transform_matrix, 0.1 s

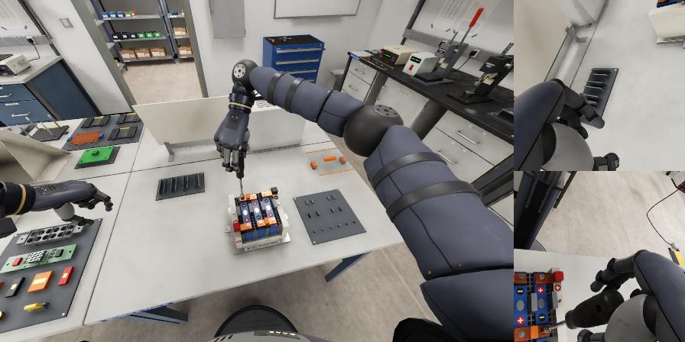R 506 28 304, -1 1 -100, -91 42 1, 45, tips 15 17 124, 24 76 125, 6 77 125, -10 40 66, -22 39 59. L 389 401 243, 0 0 -100, -82 57 0, 19, tips 15 -23 125, 16 -70 125, 6 -43 74, -10 -40 66, -21 -39 59. Base. Camera 129 -3 675, 67 -4 -74, -5 -100 0
right matrix: -0.422 -0.906 -0.008 0.506 -0.906 0.422 0.006 0.028 -0.002 0.010 -1.000 0.304; gripper: 0.045; thumb: 0.015 0.017 0.124; index: 0.024 0.076 0.125; middle: 0.006 0.077 0.125; ring: -0.010 0.040 0.066; little: -0.022 0.039 0.059
left matrix: -0.575 -0.818 0.003 0.389 -0.818 0.575 -0.001 0.401 -0.001 -0.003 -1.000 0.243; gripper: 0.019; thumb: 0.015 -0.023 0.125; index: 0.016 -0.070 0.125; middle: 0.006 -0.043 0.074; ring: -0.010 -0.040 0.066; little: -0.021 -0.039 0.059
base: 0.000 0.000 0.000

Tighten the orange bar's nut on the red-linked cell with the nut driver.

right matrix: -0.423 -0.906 -0.001 0.507 -0.906 0.423 -0.001 0.028 0.001 0.000 -1.000 0.304; gripper: 0.044; thumb: 0.015 0.018 0.124; index: 0.024 0.075 0.125; middle: 0.006 0.076 0.125; ring: -0.010 0.040 0.065; little: -0.022 0.040 0.059
left matrix: -0.575 -0.818 0.002 0.390 -0.818 0.575 0.000 0.401 -0.001 -0.002 -1.000 0.243; thumb: 0.016 -0.023 0.125; index: 0.015 -0.070 0.125; middle: 0.006 -0.044 0.074
